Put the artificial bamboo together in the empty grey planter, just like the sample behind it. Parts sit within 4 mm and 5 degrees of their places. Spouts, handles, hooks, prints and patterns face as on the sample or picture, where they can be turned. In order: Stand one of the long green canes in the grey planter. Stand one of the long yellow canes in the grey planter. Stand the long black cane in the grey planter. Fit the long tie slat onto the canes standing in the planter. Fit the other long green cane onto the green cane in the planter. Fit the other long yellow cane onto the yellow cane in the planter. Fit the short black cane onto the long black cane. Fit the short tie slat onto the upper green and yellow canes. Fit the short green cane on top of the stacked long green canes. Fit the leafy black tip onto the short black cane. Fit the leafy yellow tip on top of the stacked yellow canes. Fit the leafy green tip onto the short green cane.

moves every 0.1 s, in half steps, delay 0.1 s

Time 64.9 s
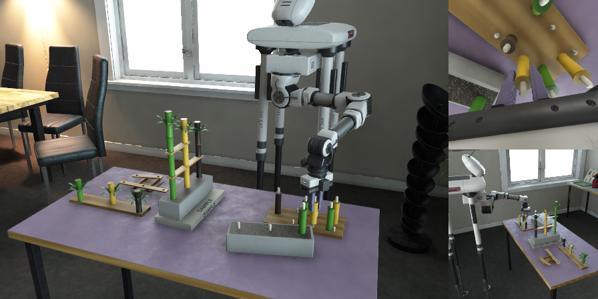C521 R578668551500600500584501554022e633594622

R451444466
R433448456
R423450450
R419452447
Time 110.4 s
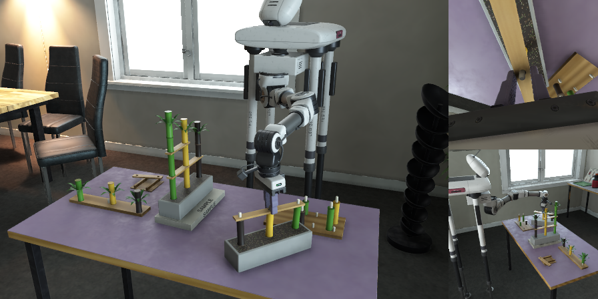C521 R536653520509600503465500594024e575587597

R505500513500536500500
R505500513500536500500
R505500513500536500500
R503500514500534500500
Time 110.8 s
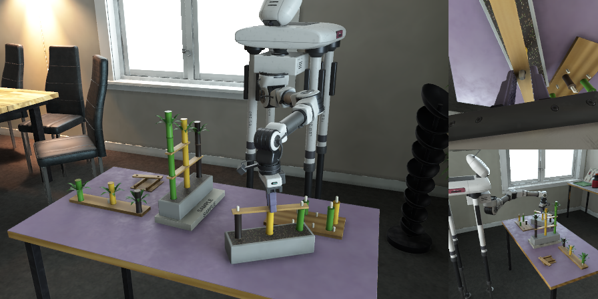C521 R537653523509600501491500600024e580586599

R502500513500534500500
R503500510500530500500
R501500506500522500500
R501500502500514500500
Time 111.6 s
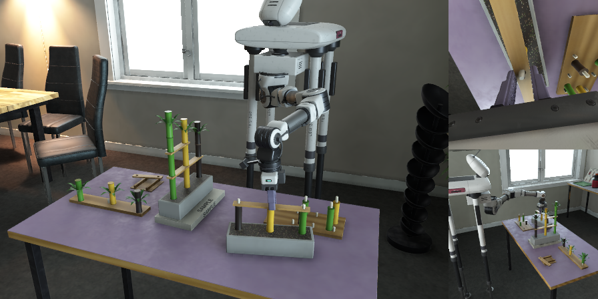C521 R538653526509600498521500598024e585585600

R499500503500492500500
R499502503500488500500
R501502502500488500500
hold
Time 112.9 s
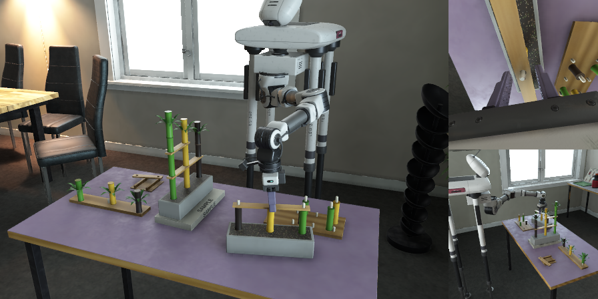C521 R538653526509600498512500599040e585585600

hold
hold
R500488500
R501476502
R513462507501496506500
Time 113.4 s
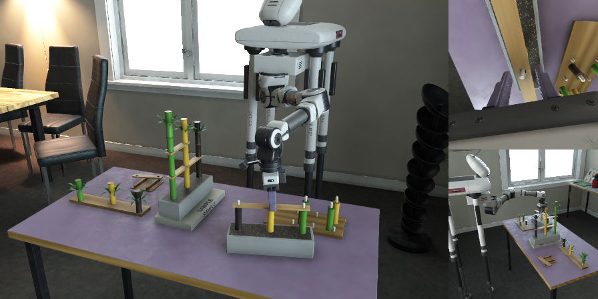C521 R538652526509600498512501599040e585585600

R531458516503490510500
R561468527502484513500
R581484535502482513506
R597498540500482509500
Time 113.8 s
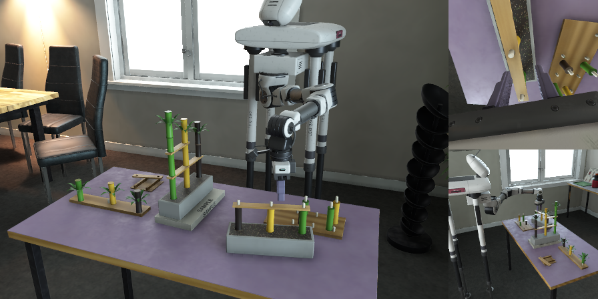C521 R547645530502600500504500600040e593581604

R600508543499482503500
R601514545500480500500
R601516545502480499500
R602520542502482499500
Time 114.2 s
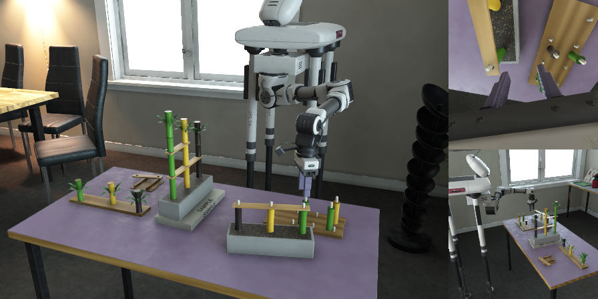C521 R567647539500600499490501600046e611580615

R600524541502482499500
R589530538501482502500
R573534533500482500500
R547532521500484500500
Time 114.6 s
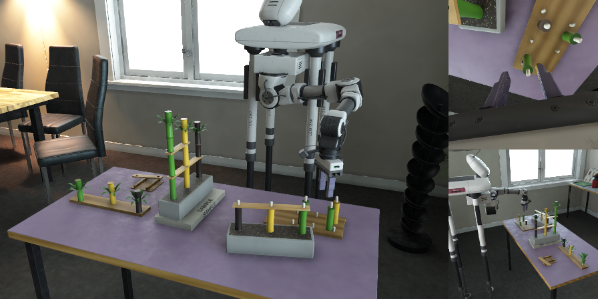C521 R587652547499600500478500597046e624581627

R523526511502486499500
R508514503
R502506499500496500500
hold
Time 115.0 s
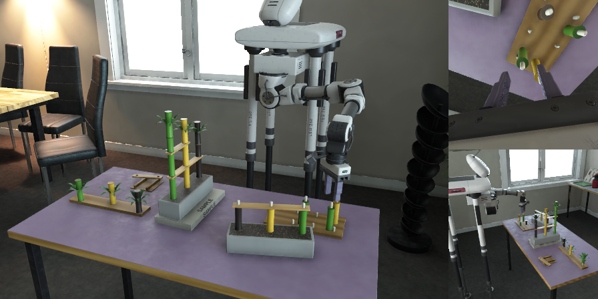C521 R592656549500600500470500595046e627583631

hold
R500510500
R499522498
R499542498
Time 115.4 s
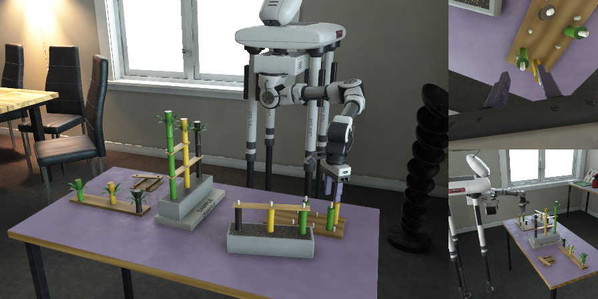C521 R592658549500600500469500595046e627583631

R500556500
R500562500
R500558500
R500542500
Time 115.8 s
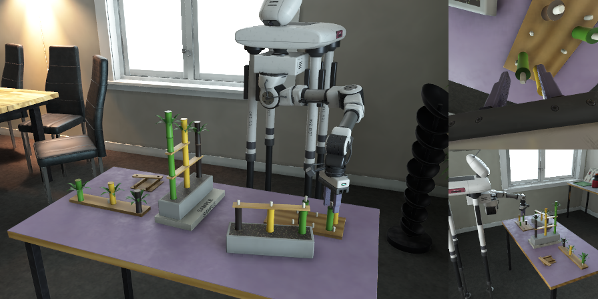C521 R592669549500600500469500595046e627589629

R500526500
R500512500
hold
R500500500
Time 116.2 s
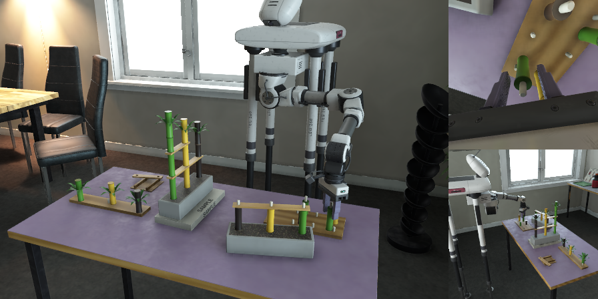C521 R592674549500600500469500595046e627592629

R500500500500500500460
R500500500500500500460
R500500500500500500460
hold
R500500500500500500469
hold
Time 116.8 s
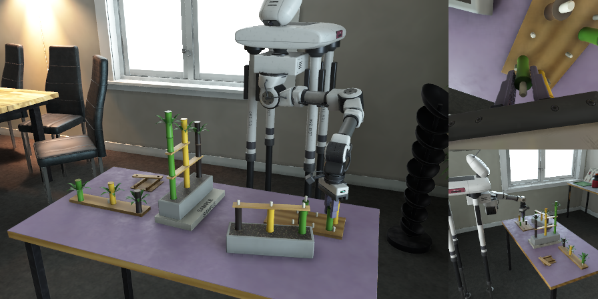C521 R592674549500600500469500595023e627592629

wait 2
R500486500
R499470498
R495442494
R487420488
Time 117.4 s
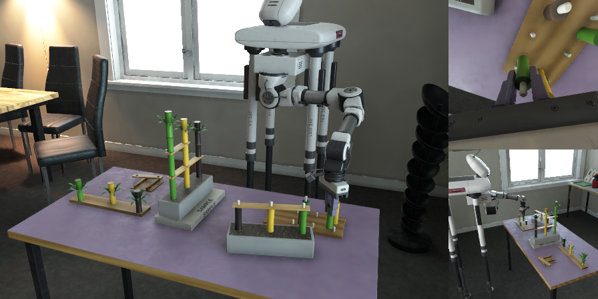C521 R591671548500600500469500595022e627590629

R471404474
R458402461
R448406450
R442412444
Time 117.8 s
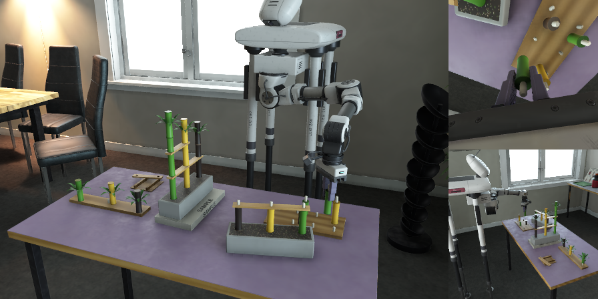C521 R586653544500600500469500595022e622582626

R439416441
R436420441
R441428445
R446436451
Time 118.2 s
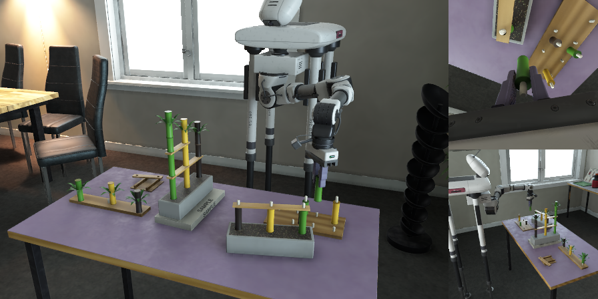C521 R574635532500600500469500595022e609576615

R461452464
R477470478
R490488489
hold
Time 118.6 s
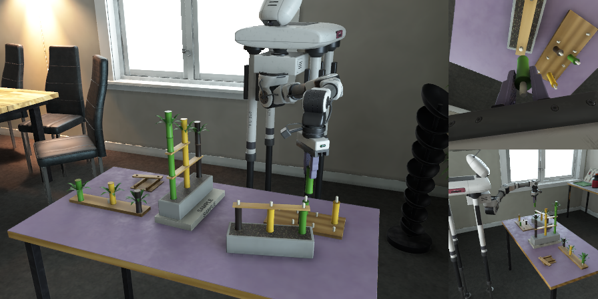C521 R565625524500600500469500595022e597573608

R500500500
hold
R500502500
R495508498
R490518498
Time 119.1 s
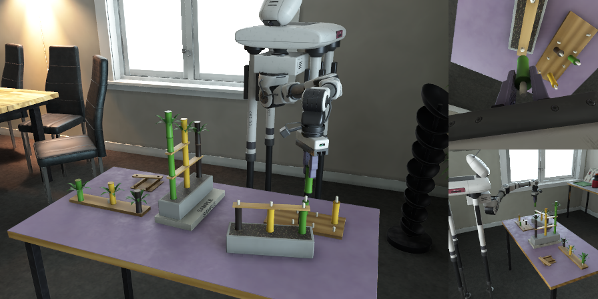C521 R565625523500600500469500595022e596573608

R487532497
R487540497
R490538498
R496530500
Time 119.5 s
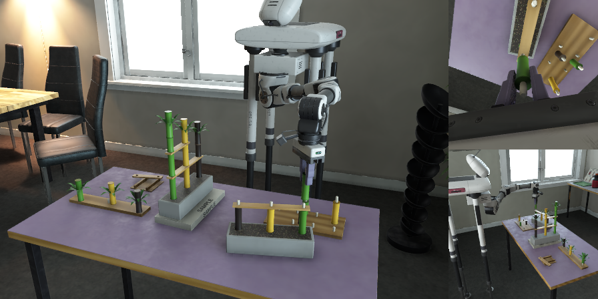C521 R562631523500600500469500595022e596576607

R500528500
R502528499
R502526499
R502530499503500501500
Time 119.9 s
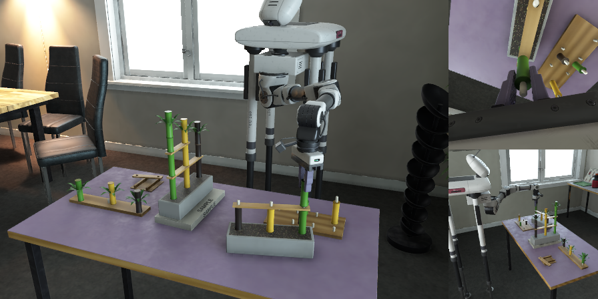C521 R562636523500600500469500595022e596578606

R502530499
R500528500
R500530500
hold
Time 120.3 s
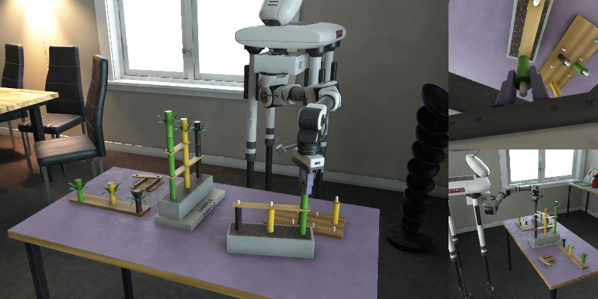C521 R562638523499600500469500595022e597580606

hold
R500522500
R500516500
R500508500
R500504500501500497524
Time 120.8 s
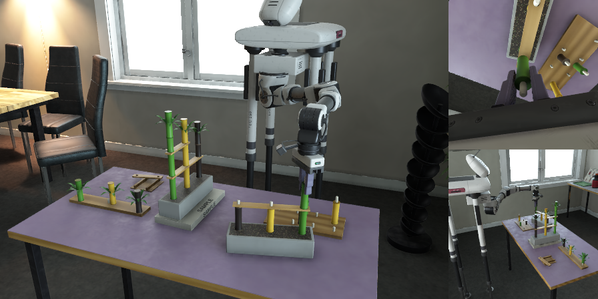C521 R562638523499600500469499595022e597580606

R500502500
hold
hold
hold
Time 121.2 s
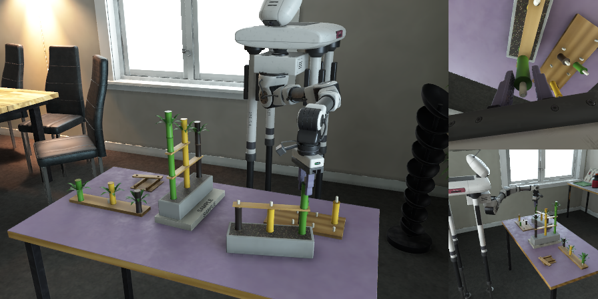C521 R562638523500600501469499595037e596580606

hold
hold
hold
R500488500
R501474502
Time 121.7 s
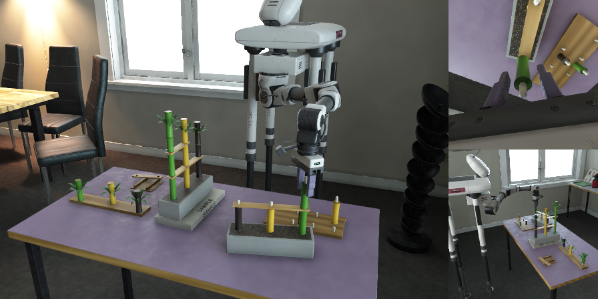C521 R562638523500600501469499595046e596580606

R502454504
R505440506498500501500
R518446518
R532466533
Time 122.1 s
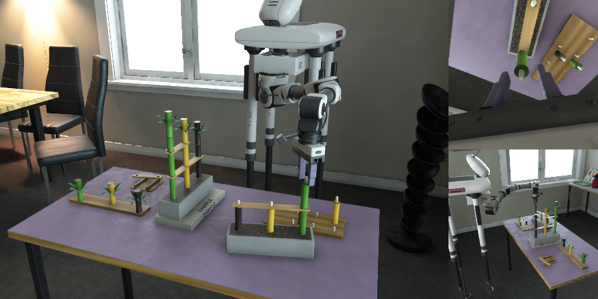C521 R563628524500600500469500595046e596575607

R550494549
R562520560
R569540566e578496561
R568550567e575504563
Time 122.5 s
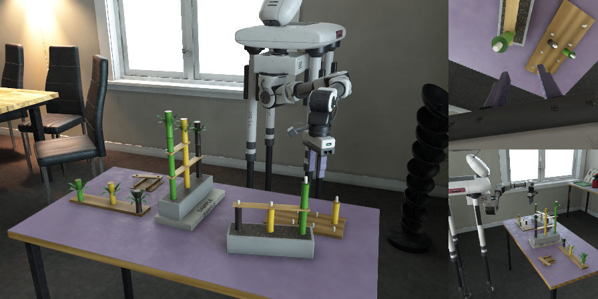C521 R574628534500600500469500595046e608572616

R568556567e568508562
R567562565e563516562
R566564563e558522560
R560566561
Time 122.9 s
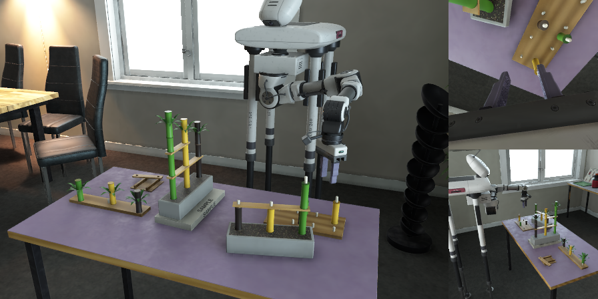C521 R588640548500600500469500595046e623573629

R554566553
R541560542
R526546525
R514532513
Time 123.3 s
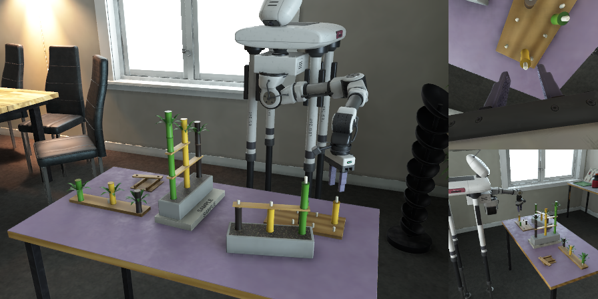C521 R598653558499600500469500595046e632579640

R505518504
hold
hold
hold
R500510500
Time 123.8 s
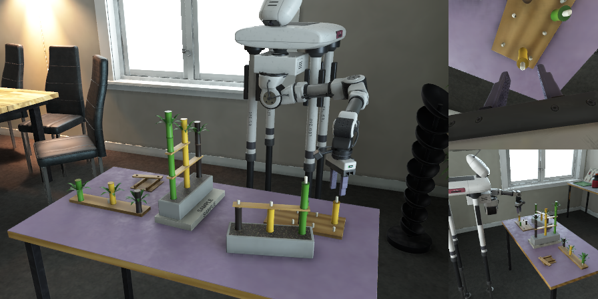C521 R599656559499600500469500595046e633581641

R500522500
R501542497
R501556497
R500562500
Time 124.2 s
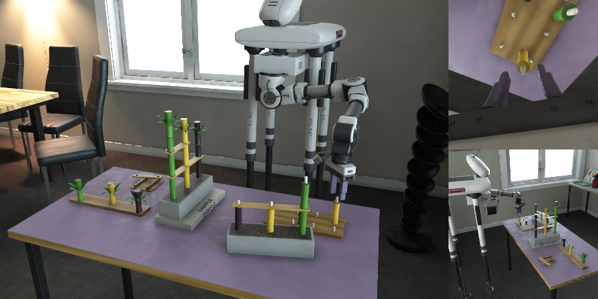C521 R599662559500600500469500595046e634583641

R500558500
R500544500
R500528500
hold
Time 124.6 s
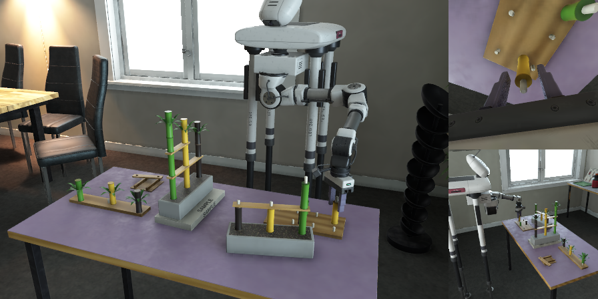C521 R599673559499600500469500595046e633589639

hold
R502500499
R502500499500500500460
R500500500500500500460
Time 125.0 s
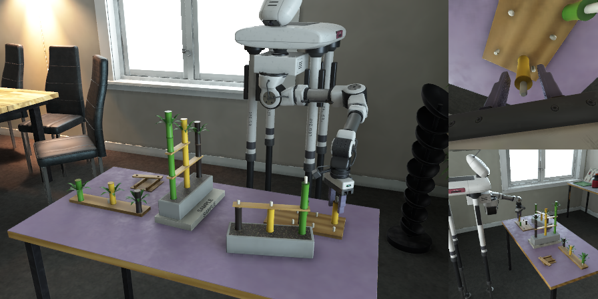C521 R599674559499600500469500595046e633590639

R498500501500500500460
R500500500500500500460
hold
hold
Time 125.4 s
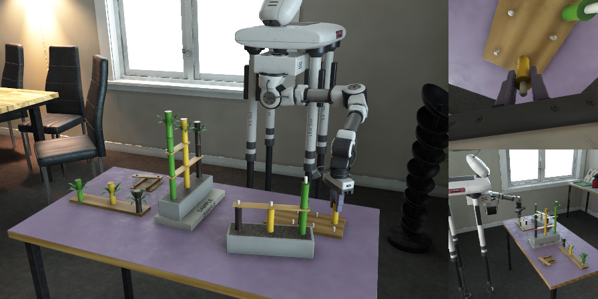C521 R599674559499600500469500595023e633590639

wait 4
R500490500
R498476501
R492454497
R482436491
